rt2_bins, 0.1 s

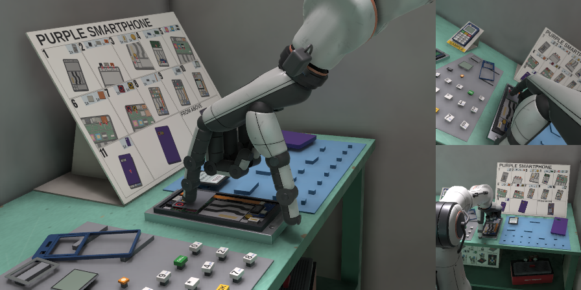R 588 62 805, 2 9 -100, 100 -4 1, 97, tips 22 -16 175, 22 145 177, 8 62 106, -14 57 94, -30 56 84. Base. Camera 281 654 1098, 47 -83 -30, -88 -47 -5

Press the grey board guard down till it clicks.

0 128 121 133 123 133 128 71 128 128 128 128 130 127 128 128 128 128 128 128 128 128 128 128 128 128
